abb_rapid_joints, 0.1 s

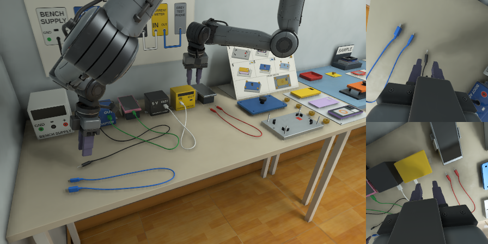R joints -9 1 -24 109 -67 -102 127, 304 -70 147, 14 -10 -99, -61 -79 0, 29. L joints -3 51 -24 92 -57 -53 161, 335 446 63, 7 24 -97, 97 -24 1, 29. Torso joints 622. Base. Camera -297 722 543, 54 -66 -52, -77 -64 1
T_ROB_R: MoveAbsJ [-9.1,1.0,-23.7,108.7,-66.7,-102.3,126.6], vmax, fine, tool0;
T_ROB_R: g_MoveTo 28.9;
T_ROB_L: MoveAbsJ [-2.9,50.9,-23.7,92.0,-57.4,-53.5,161.0], vmax, fine, tool0;
T_ROB_L: g_MoveTo 28.7;
Set_torso [621.9];
Set_base [0.0,0.0,0.0];

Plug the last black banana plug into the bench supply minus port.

T_ROB_R: MoveAbsJ [-9.1,0.9,-23.7,108.7,-66.7,-102.3,126.6], vmax, fine, tool0;
T_ROB_L: MoveAbsJ [-3.5,48.1,-19.6,88.9,-58.8,-52.5,158.7], vmax, fine, tool0;
Set_base [-0.1,0.1,0.0];
